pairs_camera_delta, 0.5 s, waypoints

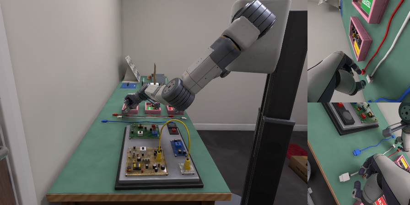R 162 58 1176, 8 91 40, -85 27 -45, 8, tips 17 30 107, 18 63 108, 6 43 74, -10 40 66, -21 39 60. L -169 50 1153, -72 68 13, 11 30 -95, 8, tips 15 -30 124, 15 -63 125, 6 -44 74, -10 -40 66, -21 -39 60. Base. Camera 442, 3 -95 -30

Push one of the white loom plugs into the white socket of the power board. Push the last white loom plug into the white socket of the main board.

R: position x=-10 y=+7 z=-8 rotation rx=-19.3 ry=-28.6 rz=-26.5 grip=-1 thumb thumb_x=+0 thumb_y=+0 thumb_z=+0 index index_x=+0 index_y=+0 index_z=+0 middle middle_x=-1 middle_y=+0 middle_z=+0 ring ring_x=+0 ring_y=+0 ring_z=+0 little little_x=+0 little_y=+0 little_z=+0 | L: position x=+0 y=+0 z=+0 grip=+1 index index_x=+0 index_y=+0 index_z=+0 middle middle_x=+0 middle_y=+0 middle_z=+0 ring ring_x=+0 ring_y=+0 ring_z=+0 little little_x=+0 little_y=+0 little_z=+0 | base forward=+0 left=+0 turn_left=+0.0
